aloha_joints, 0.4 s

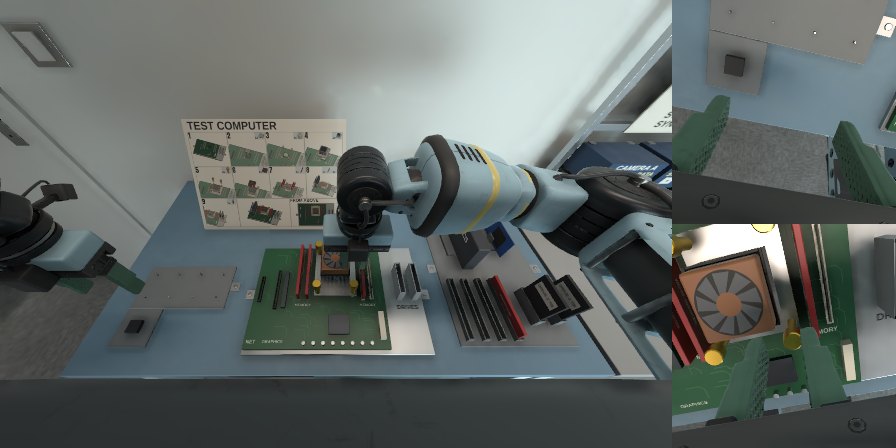R joints 106 21 -84 110 -97 95 -91, 413 -35 127, 0 0 -100, 0 -100 0, 26. L joints 126 86 -95 133 -85 94 -133, 339 375 177, 0 -1 -100, -1 -100 1, 78. Torso joints 426. Base. Head 0 50. Camera 180 0 526, 64 0 -77, 0 -100 0
[2.198, 1.502, -1.665, 2.329, -1.485, 1.632, -2.318, 0.71, 1.852, 0.359, -1.472, 1.925, -1.688, 1.659, -1.586, 0.23, 0.426, 0.000, 0.000, 0.000, 0.000, 0.874]

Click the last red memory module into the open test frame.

[2.198, 1.502, -1.665, 2.329, -1.485, 1.633, -2.317, 0.71, 1.818, 0.687, -1.455, 2.184, -1.683, 1.653, -1.656, 0.23, 0.426, 0.000, 0.000, 0.000, 0.002, 0.874]
